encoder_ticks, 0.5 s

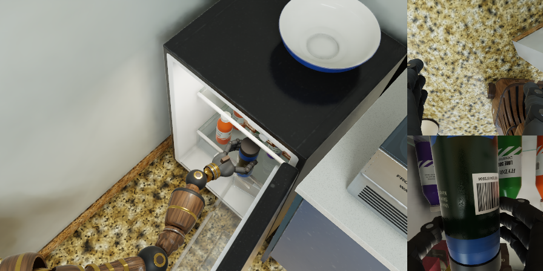R joints 10 57 54 -26 -35 1, 500 -933 169, 40 -89 -23, 91 41 0, 67, tips 0 -47 145, 23 37 146, 0 37 146, -23 38 147. L joints -3 147 114 -36 67 -76, 435 370 451, 0 0 -100, 0 -100 0, 126, tips 0 76 145, 23 -74 147, 0 -74 147, -23 -74 147. Torso joints 199. Camera -207 -602 1751, 45 -11 -88, -19 -98 2
2156,2691,2658,1752,1651,2055,67,0,-47,145,23,37,146,0,37,146,-23,38,147,2019,3719,3349,1637,2813,1184,126,0,76,145,23,-74,147,0,-74,147,-23,-74,147,199

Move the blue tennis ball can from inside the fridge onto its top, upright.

2008,2700,2984,1801,1329,2074,52,0,-32,144,23,28,146,0,27,145,-23,28,146,2020,3716,3350,1634,2813,1185,126,0,76,145,23,-74,147,0,-74,147,-23,-74,147,199
